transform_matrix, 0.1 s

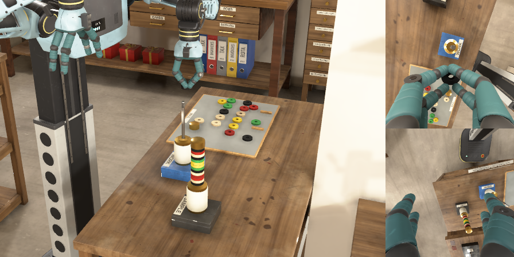R 343 -379 452, 0 0 -100, 0 100 0, 112, tips 19 -66 131, 19 66 131, -19 66 131, -19 -66 131. L 453 -27 284, 4 -11 -99, -90 -43 1, 0, tips 21 4 128, 19 -9 129, -19 -8 129, -19 12 130. Base. Camera 1265 -1345 953, -45 76 -47, 85 52 1
right matrix: -1.000 0.000 -0.002 0.343 0.000 1.000 -0.001 -0.379 0.002 -0.001 -1.000 0.452; gripper: 0.112; thumb: 0.019 -0.066 0.131; index: 0.019 0.066 0.131; middle: -0.019 0.066 0.131; ring: -0.019 -0.066 0.131
left matrix: 0.432 -0.901 0.039 0.453 -0.895 -0.433 -0.107 -0.027 0.113 0.011 -0.994 0.284; gripper: 0.000; thumb: 0.021 0.004 0.128; index: 0.019 -0.009 0.129; middle: -0.019 -0.008 0.129; ring: -0.019 0.012 0.130
base: 0.000 0.000 0.000

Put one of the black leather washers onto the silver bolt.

right matrix: -1.000 0.000 -0.001 0.343 0.000 1.000 -0.001 -0.379 0.001 -0.001 -1.000 0.452
left matrix: 0.432 -0.901 0.045 0.459 -0.894 -0.434 -0.115 -0.051 0.123 0.009 -0.992 0.291; thumb: 0.019 -0.004 0.124; index: 0.019 0.007 0.120; middle: -0.019 0.010 0.120; ring: -0.019 -0.007 0.120
